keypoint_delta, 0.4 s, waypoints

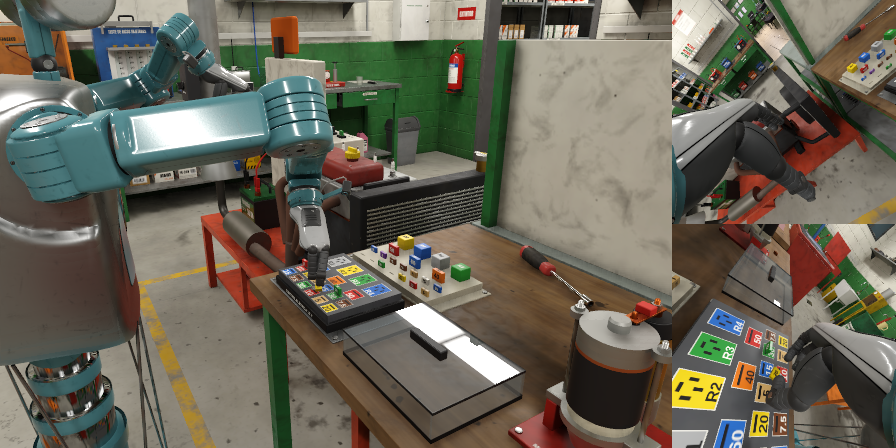R -40 426 823, 0 100 0, 12 0 -99, 16, tips 17 25 106, 17 69 108, 6 43 74. L -240 192 1179, 0 100 0, -87 0 -49, 96, tips 15 12 123, 21 -106 124, 4 -106 125. Base. Camera 480, -1 36 93, 100 2 0

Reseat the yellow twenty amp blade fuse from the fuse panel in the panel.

R498521500501500495500500504t500500500i500499500m500500500 L500500500 B500500500
